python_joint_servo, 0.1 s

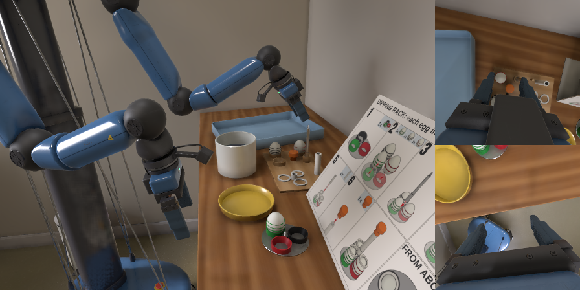R joints -22 18 94 5 -102 160, 533 -13 97, 13 14 -98, 69 -73 -1, 94. L joints 36 18 101 -4 -90 7, 520 553 164, 36 35 -87, 69 -72 0, 56. Torso joints 751. Base. Camera 934 -320 463, -63 67 -39, 75 66 -7
right.servo_j([-0.384, 0.318, 1.634, 0.083, -1.775, 2.791])
right.gripper.move(0.094)
left.servo_j([0.626, 0.320, 1.769, -0.070, -1.571, 0.123])
left.gripper.move(0.056)
torso.move(0.751)
base.move(0.000, 0.000, 0.000)

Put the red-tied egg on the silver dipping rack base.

left.servo_j([0.653, 0.291, 1.671, -0.067, -1.441, 0.115])
